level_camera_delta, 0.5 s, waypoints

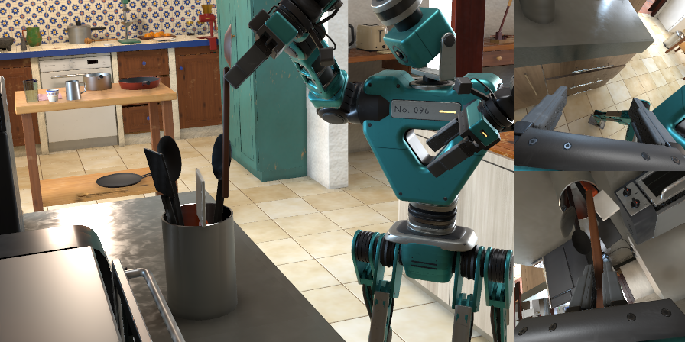R -44 175 1175, -72 67 -17, 3 -22 -98, 15. L 330 358 1311, -70 65 30, 20 -22 95, 94. Camera 575, -1 28 96, 100 4 0

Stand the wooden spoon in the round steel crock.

R487521488512493505485 L500500500
